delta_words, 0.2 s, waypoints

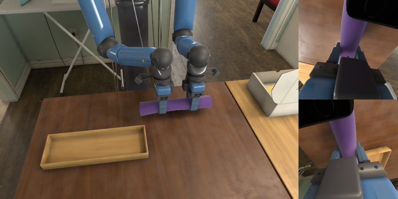R 50 639 562, 2 99 -13, 14 -13 -98, 47. L 178 640 579, 1 99 -13, -14 13 98, 46. Base. Camera 707, 0 73 68, 100 0 0

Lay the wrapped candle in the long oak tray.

R left 32 up 33 near 22 tipnear 3 close 16 L left 32 up 33 near 23 tipnear 3 tipright 1 close 17 B500500500
